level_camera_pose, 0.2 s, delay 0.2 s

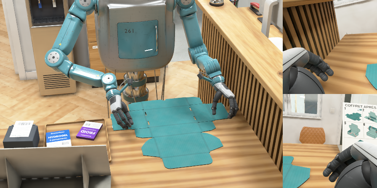R -65 1050 1488, 56 72 -41, -30 -28 -91, 25, tips 15 27 124, 21 67 125, 4 67 126. L 340 1054 1559, -20 85 -49, -79 15 60, 60, tips 15 -9 124, 21 -84 125, 4 -84 125. Base. Camera 1913, -1 52 85, 100 1 0
R484762622556572459470472409025t500500500i500500500m500500500 L585763640480585451421515560060t500500500i500500500m500500500 B500500500

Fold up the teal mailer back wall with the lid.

R483762618563569464472477407050t500485501i500515500m500514500 L574764646470578446422512561050t500495500i500505500m500505500
